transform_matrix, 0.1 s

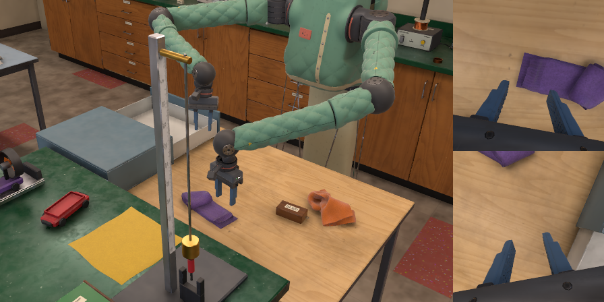R 745 -115 187, 22 17 -96, 57 -82 -1, 41. L 953 177 106, 0 0 -100, -10 -99 0, 56. Base. Camera 1967 1014 1065, -66 -55 -51, -64 76 2
right matrix: 0.792 0.570 0.219 0.745 0.545 -0.822 0.166 -0.115 0.274 -0.012 -0.962 0.187; gripper: 0.041
left matrix: 0.995 -0.101 0.001 0.953 -0.101 -0.995 -0.003 0.177 0.002 0.003 -1.000 0.106; gripper: 0.056
base: 0.000 0.000 0.000

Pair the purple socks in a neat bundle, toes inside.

right matrix: 0.793 0.569 0.219 0.745 0.545 -0.822 0.165 -0.115 0.274 -0.011 -0.962 0.187
left matrix: 0.995 -0.101 0.004 0.952 -0.101 -0.994 -0.029 0.176 0.006 0.028 -1.000 0.070
